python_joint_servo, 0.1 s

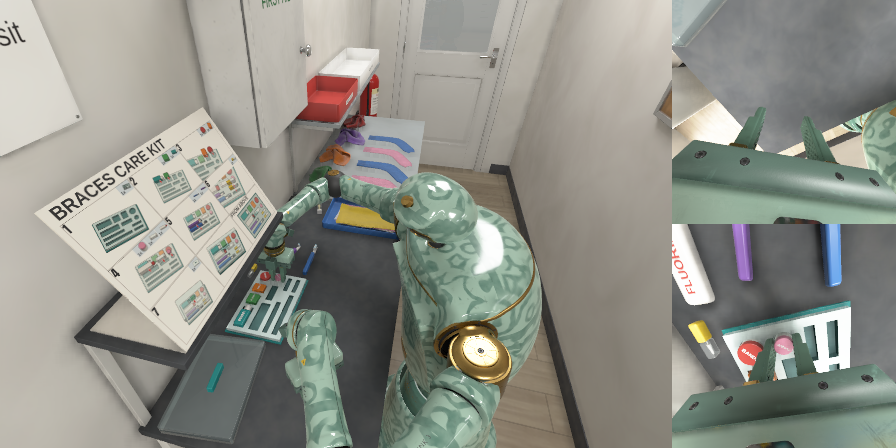R joints 97 54 -89 104 -129 104 -54, 525 -274 28, -1 0 -100, -95 32 0, 24. L joints 99 47 -73 130 140 -126 66, 409 170 124, -2 -2 -100, -88 -47 2, 50. Torso joints 192. Base. Camera 400 583 887, -6 -80 -60, -100 7 0
right.servo_j([1.696, 0.939, -1.547, 1.818, -2.246, 1.822, -0.935])
right.gripper.move(0.024)
left.servo_j([1.723, 0.812, -1.278, 2.269, 2.441, -2.206, 1.154])
left.gripper.move(0.050)
torso.move(0.192)
base.move(0.000, 0.000, 0.000)

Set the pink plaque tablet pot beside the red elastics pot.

right.servo_j([1.695, 0.939, -1.547, 1.819, -2.247, 1.821, -0.934])
right.gripper.move(0.039)
